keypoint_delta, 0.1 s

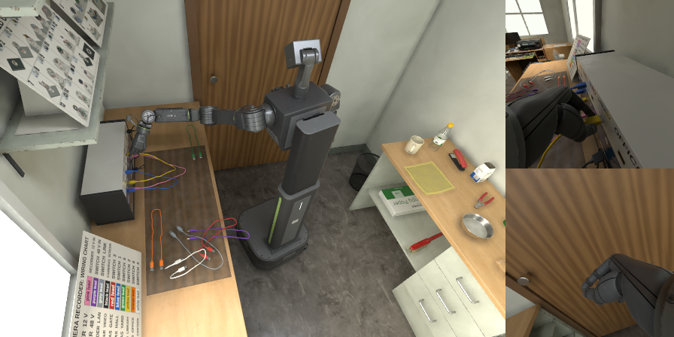R 200 1081 1564, -92 37 13, 18 11 98, 0, tips 10 36 103, 16 43 105, 5 36 58, -8 35 51, -18 33 46. L -522 1083 985, -58 80 -15, -27 -2 96, 2, tips 8 -30 103, 13 -52 107, 5 -37 53, -8 -36 47, -18 -35 43. Base. Camera 1282, 6 76 65, 100 -8 0

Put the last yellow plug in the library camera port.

R500500500t501504499i501497499m500500500r500500500l500500501 L500500500499500505502500497t499502500i499499500m500500500r500500500l500500500 B500500500
